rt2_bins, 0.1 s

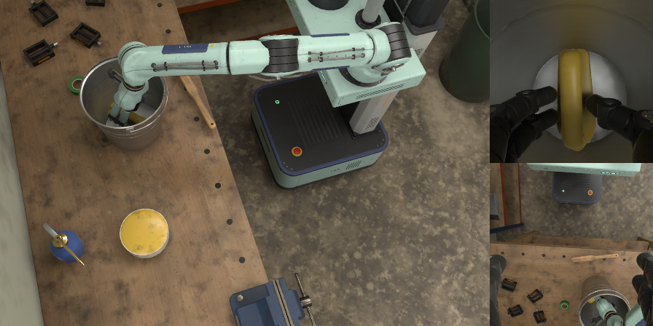R 449 -38 544, 0 0 -100, 0 100 0, 152, tips 0 -92 177, 15 90 178, -15 90 178. L 832 137 86, 22 -7 -97, -74 -66 -12, 33, tips 0 29 176, 15 -27 178, -15 -27 178. Camera 796 923 1443, -17 -36 -92, -95 31 6

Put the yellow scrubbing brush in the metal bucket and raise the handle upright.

0 128 128 128 128 128 128 0 128 128 128 128 128 128 128 128 128 128 128 138 128 128 128 185 128 131 128 128 125 128 128 125 128
